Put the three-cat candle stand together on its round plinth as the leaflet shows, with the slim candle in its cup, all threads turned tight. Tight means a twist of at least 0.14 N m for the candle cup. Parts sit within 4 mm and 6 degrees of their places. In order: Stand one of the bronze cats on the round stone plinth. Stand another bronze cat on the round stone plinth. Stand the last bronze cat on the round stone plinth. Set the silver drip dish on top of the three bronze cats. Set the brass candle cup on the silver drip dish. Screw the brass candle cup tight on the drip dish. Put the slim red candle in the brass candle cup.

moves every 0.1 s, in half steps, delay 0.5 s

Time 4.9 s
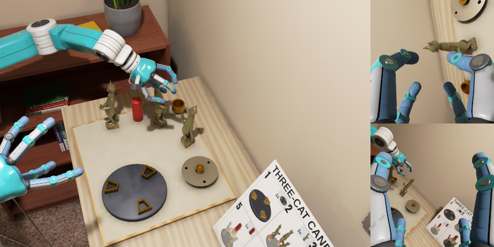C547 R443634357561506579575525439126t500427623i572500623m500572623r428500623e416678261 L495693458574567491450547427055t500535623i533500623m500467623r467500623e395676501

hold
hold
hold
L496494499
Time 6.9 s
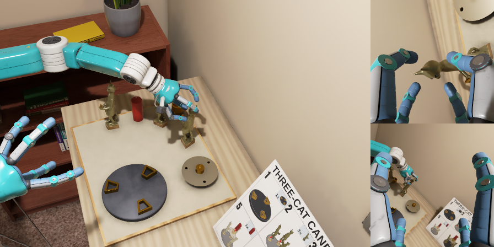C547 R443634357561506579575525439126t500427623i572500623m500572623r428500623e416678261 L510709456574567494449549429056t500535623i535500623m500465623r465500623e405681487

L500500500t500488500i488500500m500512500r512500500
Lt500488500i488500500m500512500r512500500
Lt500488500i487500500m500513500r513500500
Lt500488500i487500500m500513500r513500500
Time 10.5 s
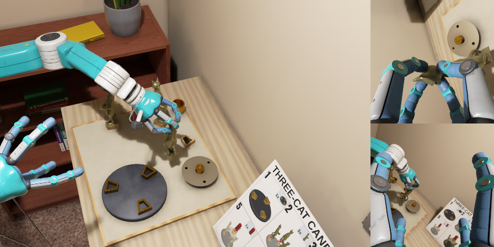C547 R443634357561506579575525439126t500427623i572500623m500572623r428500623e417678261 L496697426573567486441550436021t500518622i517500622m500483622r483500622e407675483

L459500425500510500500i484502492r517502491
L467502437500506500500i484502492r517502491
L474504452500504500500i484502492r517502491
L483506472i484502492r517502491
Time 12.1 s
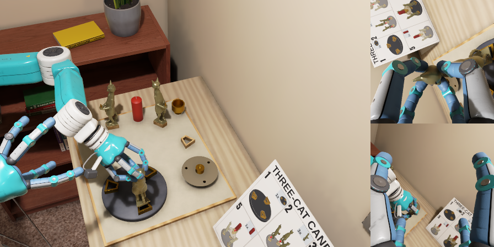C547 R443634357561506579575525439126t500427623i572500623m500572623r428500623e416678261 L477698388570567474432549445021t500517622i517500622m500483622r483500622e412676466

Li484503492r517503490
L497496499502500499500i484503492r517503490
L499500498502502499500i484503492r517503490
L501504497i484503492r517503490
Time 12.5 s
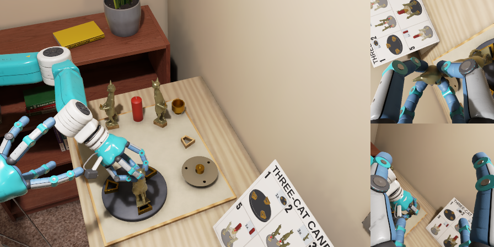C547 R443634357561506579575525439126t500427623i572500623m500572623r428500623e416678261 L477699388570567474432549445021t500517622i517500622m500483622r483500622e412676466

L502506499501502502500i484503491r517503490
L500506500501502502500i484503491r517503490
L497506499i484503491r517503490
L497506499i484503492r517503490
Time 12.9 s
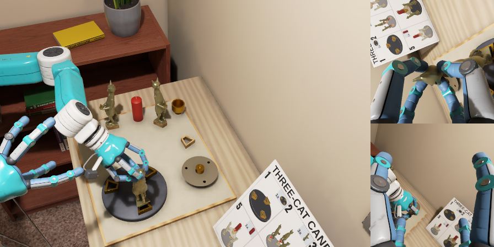C547 R443634357561506579575525439126t500427623i572500623m500572623r428500623e416678261 L478699388570567475432550446021t500517622i517500622m500483622r483500622e412676466

L497504499i484503492r517503490
L497504499i484503492r517503490
L497506499i484503492r517503491
L497506499i484503491r517503490
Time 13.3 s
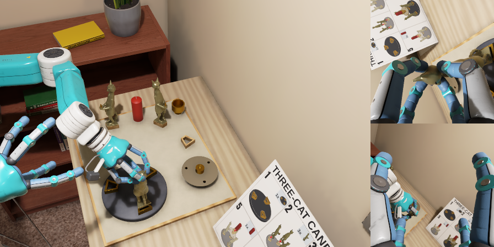C547 R443634357561506579575525439126t500427623i572500623m500572623r428500623e416678261 L478701388569568474431549447021t500517622i517500622m500483622r483500622e412677466

L498506501t500487493i484503491r517503490
L496506501i484504492r517503490
L496506501i484504492r517503490
L498502501i484504492r517504490
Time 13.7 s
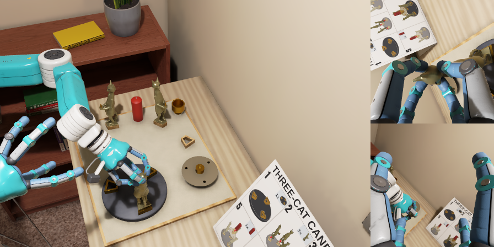C547 R443634357561506579575525439126t500427623i572500623m500572623r428500623e416678261 L478703388569568474431549447021t500517622i517500622m500483622r483500622e412678466

Li484504492r517504491
Li484504492r517504491
Li484504492r517504491
L498496501i484504492r517504491
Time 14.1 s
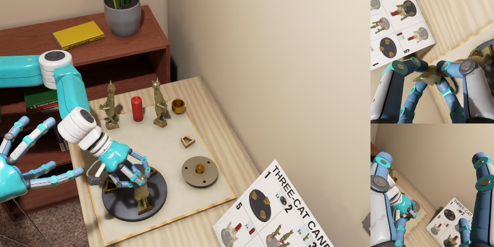C547 R443634357561506579575525439126t500427623i572500623m500572623r428500623e416678261 L478705388569568474431549447021t500517622i517500622m500483622r483500622e412679466

Li484504492r517504491
Li484504492r517504491
Li484504492r517504491
Li484504492r517504491
Li484504491r517504490
Lt500493497i492502496m500508497r509502496
L496496499t500501500i499500500m500501500r501500500
Lt500502500i501500500m500499500r499500500
Lt500503500i502500500m500498500r497500500
Lt500503500i503500500m500497500r497500500
Lt500508500i509500500m500491500r491500500
Lt500512501i514500501m500486501r486500501
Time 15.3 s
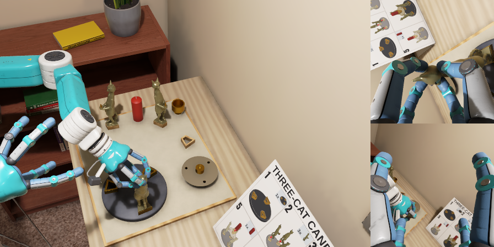C547 R443634357561506579575525439126t500427623i572500623m500572623r428500623e416678261 L478705388569568474431549447021t500517622i517500622m500483622r483500622e412680466

Lt500511501
L490488503t500507501
L475476508i504500500m500496500
L462462514
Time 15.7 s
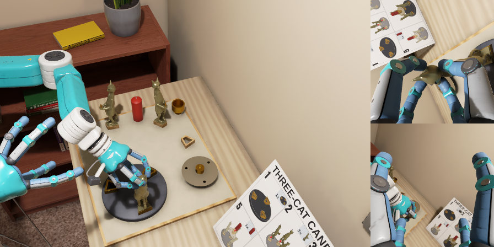C547 R443634357561506579575525439126t500427623i572500623m500572623r428500623e416678261 L478705388569568474431549447027t500521622i520500622m500480622r480500622e412680466

L454454519t500501500
L450456526m500499500
L453464538
L453472557501496502500
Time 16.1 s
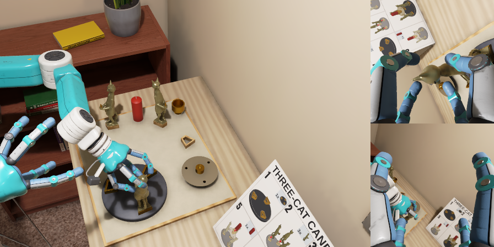C547 R443634357561506579575525439126t500427623i572500623m500572623r428500623e416678261 L477705388569568474431549447051t500533623i532500623m500468623r467500623e412679466

L451482578501492502500
L451486589501490502500
L454492592501490502500
L457494596501490502500
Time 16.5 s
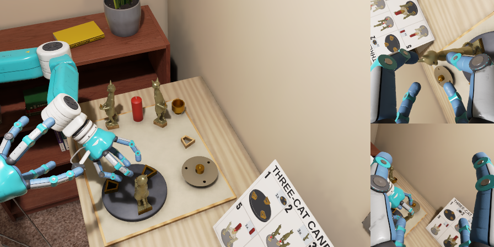C547 R443634357561506579576525439126t500427623i572500623m500572623r428500623e416678261 L468696392569568474431550447055t500534623i534500623m500466623r466500623e410675473

L457498596501490502500
L457498597501490502500e438508574
L459500597501490502500e429504573
L462502598501490502500e421500569
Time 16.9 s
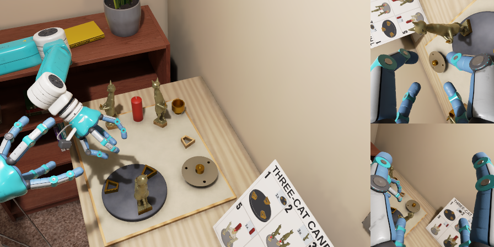C547 R443634357561506579576525439126t500427623i572500623m500572623r428500623e416678261 L458692408570568477433549444055t500534623i534500623m500466623r466500623e404673487

L463500596501490502500
L461504596499488503500
L464504598499488503500
L466508599501490502500
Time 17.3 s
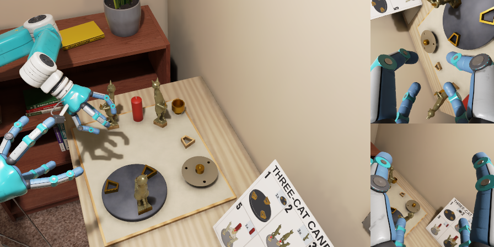C547 R443634357561506579576525439126t500427623i572500623m500572623r428500623e417678261 L449692429570569483437549439055t500534623i534500623m500466623r466500623e392673505

L466508599501490502500
L470510591500492500500
L477512581500494500500
L488512561
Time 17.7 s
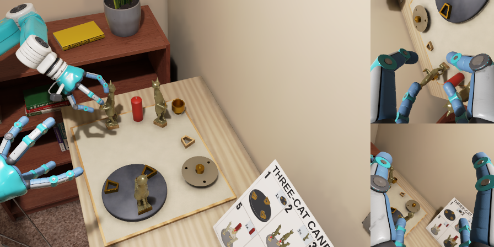C547 R443634357561506579576525439126t500427623i572500623m500572623r428500623e417678261 L441693451571570488442548434055t500534623i534500623m500466623r466500623e373672520

L498508532
L502504512
hold
L498500501
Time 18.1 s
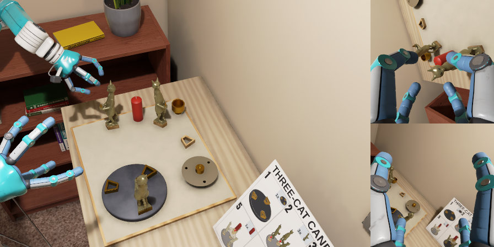C547 R443634357561506579576525439126t500427623i572500623m500572623r428500623e417678261 L435695472571570494446548430055t500534623i534500623m500466623r466500623e349668528

hold
hold
hold
L506502498
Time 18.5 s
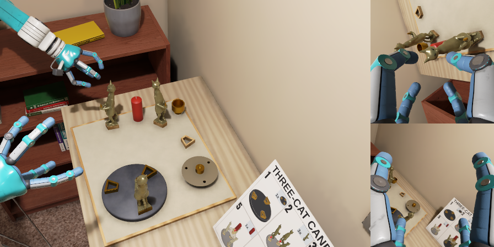C547 R443634357561506579576525439126t500427623i572500623m500572623r428500623e417678261 L434697481571570494447548430055t500534623i534500623m500466623r466500623e340664529

L514510498
L522518497
L529524497
L534530495
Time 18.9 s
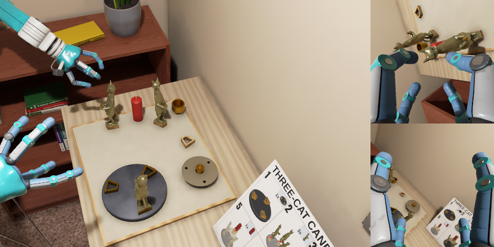C547 R443634357561506579576525439126t500427623i572500623m500572623r428500623e417678261 L434698481571571495447548430055t500534623i534500623m500466623r466500623e340664529

L534534495
L529528497
L520518498
L510508499
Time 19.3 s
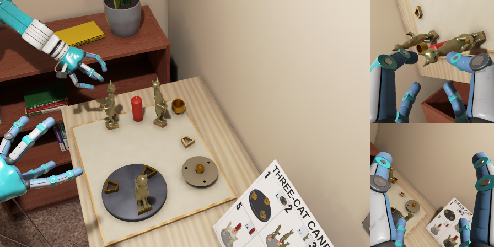C547 R443634357561506579575525439126t500427623i572500623m500572623r428500623e416678261 L436700481571571495447548430055t500534623i534500623m500466623r466500623e343667529

hold
hold
hold
Lt500492500i492500500m500508500r509500500
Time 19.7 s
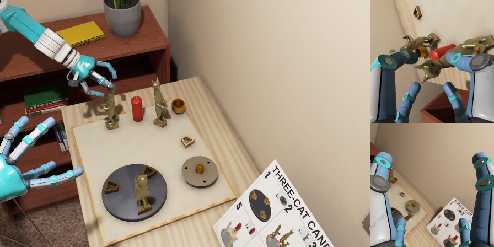C547 R443634357561506579575525439126t500427623i572500623m500572623r428500623e416678261 L443707480570571494447547430055t500534623i534500623m500466623r466500623e351675529

L500498500t500488500i488500500m500512500r512500500
Lt500488500i488500500m500512500r513500500
Lt500488500i488500500m500512500r513500500
Lt500493500i493500500m500507500r507500500
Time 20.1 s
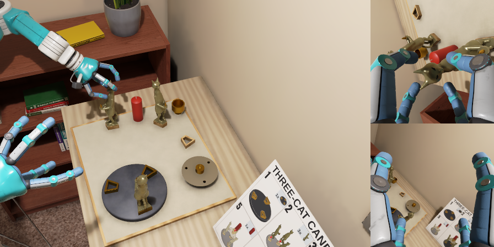C547 R443634357561506579575525439126t500427623i572500623m500572623r428500623e416678261 L445709480571571495447548430055t500534623i534500623m500466623r466500623e352676528

Lt500497498i495500498m500505498r506500497
Lt500493495i489500494m500511494r511500493
Lt500488492i482500489m500517489r518500488
Li484500491m500515491r517500490
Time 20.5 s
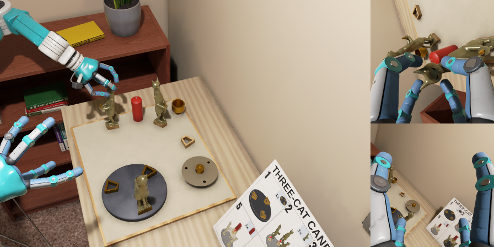C547 R443634357561506579575525439126t500427623i572500623m500572623r428500623e417678261 L445709480571571495447548430039t500526623i527500623m500473623r474500624e352676528

Lt500490495m500514492
Li486500493m500514493
hold
hold
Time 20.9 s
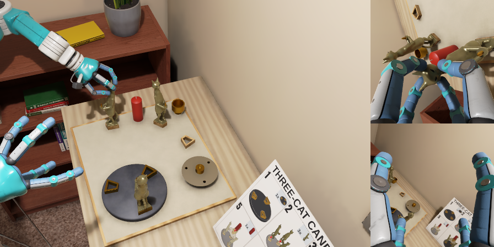C547 R443634357561506579575525439126t500427623i572500623m500572623r428500623e417678261 L445709480571571495447548430025t500519623i519500623m500481623r482500623e352676528

hold
L497494499
L497492499
hold
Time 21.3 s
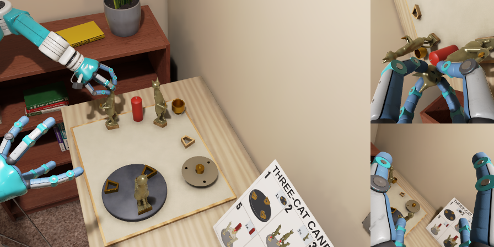C547 R443634357561506579575525439126t500427623i572500623m500572623r428500623e417678261 L445709480571571495447548430021t500517621i517500621m500483621r483500621e352676528

hold
hold
L497484499
L497470499
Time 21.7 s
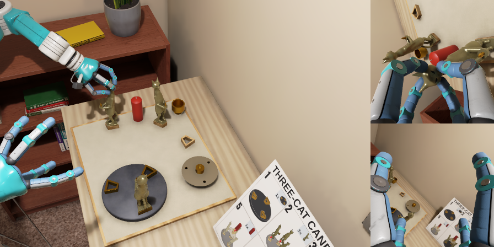C547 R443634357561506579575525439126t500427623i572500623m500572623r428500623e417678261 L445709480571571495447548430021t500517621i517500621m500483621r483500621e352676528

L499464496
L502464493500500500500
L511468482500498500500
L519468467500494500500t500492496m499514493e550496484
